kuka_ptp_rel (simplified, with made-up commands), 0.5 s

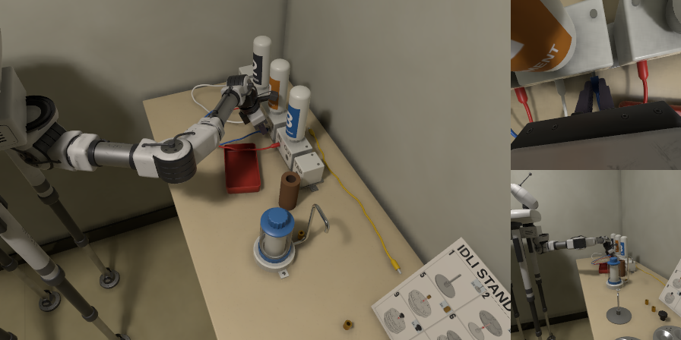R joints 39 95 -96 91 77 -71 54, 877 53 49, 38 -1 -93, 0 -100 1, 13. Torso joints 628. Base. Camera 487 -820 968, 25 59 -77, 93 -37 2

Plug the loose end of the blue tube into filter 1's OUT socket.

PTP_REL {A1 -0.86, A2 -0.56, A3 -0.18, A4 -2.09, A5 -1.40, A6 1.05, A7 -0.91}
GRIP(0.0)
SET_base({forward -0.3, left 0.0, turn_left 0.01})
